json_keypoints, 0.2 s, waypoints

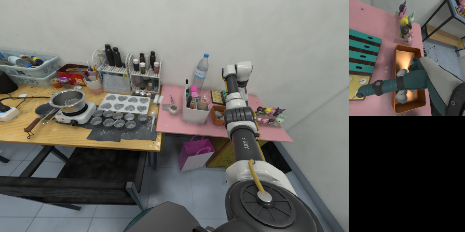R 367 -757 112, 28 5 -96, -88 -38 -28, 96, tips 95 -23 82, 20 42 63, 2 137 116, -12 104 122, -21 37 55. Base. Head -38 36. Camera 167 -60 543, 49 -49 -72, -60 -79 13
{"arm": {"points": [333.3, -763.3, 227.4, 417.8, -735.1, 128.2, 315.3, -779.0, 96.2], "thumb": [95.3, -23.2, 82.0], "index": [20.4, 41.8, 63.5], "middle": [2.2, 136.7, 115.9], "ring": [-12.0, 103.5, 121.7], "little": [-21.0, 37.2, 54.9]}, "base": [0.0, 0.0, 0.000], "head": [-0.661, 0.628]}

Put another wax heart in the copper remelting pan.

{"arm": {"points": [325.0, -763.0, 224.1, 410.8, -739.9, 124.8, 306.2, -777.4, 93.0], "thumb": [95.2, -22.6, 82.7], "index": [20.4, 41.3, 63.9], "middle": [4.9, 140.1, 112.9], "ring": [-12.9, 99.3, 123.2], "little": [-20.5, 37.0, 55.2]}, "base": [0.0, -0.2, 0.000]}
